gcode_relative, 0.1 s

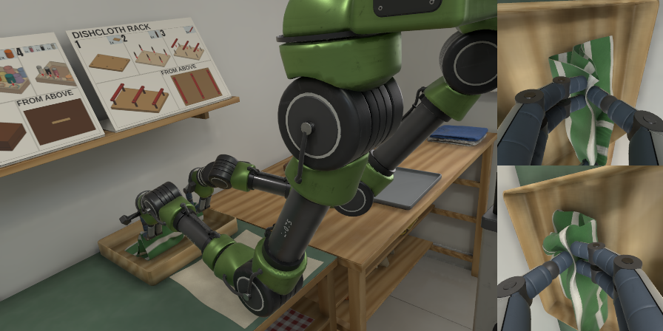R 776 48 97, 50 3 -87, -86 -6 -50, 0, tips 0 -17 144, 12 -1 145, -12 0 145. L 765 218 95, 50 -5 -86, 86 -9 50, 0, tips 0 16 144, 12 -1 145, -12 1 145. Base. Camera -205 624 635, 72 -60 -35, -67 -73 -12

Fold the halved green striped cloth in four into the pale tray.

T1 G91 G1 X-4.7 Y-0.3 Z-4.3 A-0.1 B1.0 C0.0 S0.0
T2 G91 G1 X-4.8 Y-0.5 Z-4.5 A-0.1 B0.7 C0.0 S0.0
